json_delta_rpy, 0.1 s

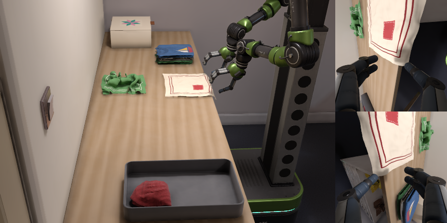R 279 -177 50, 76 -1 -65, 65 0 76, 58, tips 0 -38 146, 12 37 146, -12 37 146. L 281 41 51, 76 -1 -64, -64 1 -76, 58, tips 0 39 146, 12 -37 146, -12 -37 147. Base. Camera 669 1728 914, -7 -86 -51, -100 8 1

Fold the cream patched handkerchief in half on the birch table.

{"right": {"rotation": {"roll": 0.0, "pitch": -0.2, "yaw": -0.1}}}
